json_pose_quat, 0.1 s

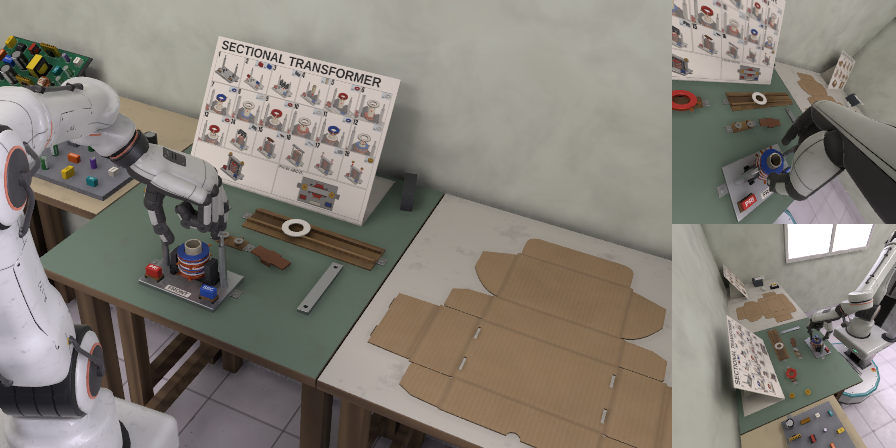R 445 -1 107, 1 -3 -100, 51 -86 3, 38, tips 21 25 176, 21 108 178, 9 62 105, -14 57 94, -30 55 84. Base. Camera -479 -549 899, 77 24 -58, 33 -94 5
{"arm": {"position": [0.445, -0.001, 0.107], "rotation": [0.016, 0.964, 0.265, 0.001], "gripper": 0.038, "thumb": [0.021, 0.025, 0.176], "index": [0.021, 0.108, 0.178], "middle": [0.009, 0.062, 0.105], "ring": [-0.014, 0.057, 0.094], "little": [-0.030, 0.055, 0.084]}, "base": [0.000, 0.000, 0.000]}

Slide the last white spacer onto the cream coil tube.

{"arm": {"position": [0.447, -0.002, 0.112], "rotation": [0.016, 0.963, 0.268, 0.001], "index": [0.021, 0.107, 0.178], "middle": [0.009, 0.062, 0.106]}}
